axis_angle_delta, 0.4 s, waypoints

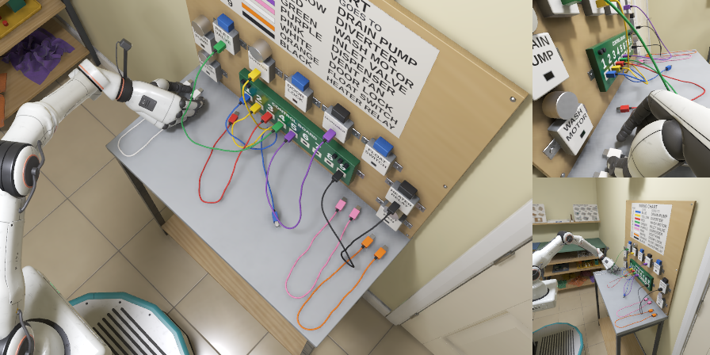R 791 261 29, 71 2 -70, 2 -100 -2, 15, tips 21 41 177, 22 93 178, 9 61 105, -14 57 94, -30 55 84. Base. Camera 362 -459 1368, 27 27 -92, 69 -72 -1

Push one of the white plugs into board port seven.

position: 0.0 0.1 -0.8; rotation: 0.75 0.24 -0.62 0.6; gripper: 1.4; thumb: -0.1 0.0 -0.1; index: -0.1 0.0 0.0; middle: 0.0 0.0 0.0; ring: 0.0 0.0 0.0; little: 0.0 0.0 0.0
base: 0.0 0.0 0.0
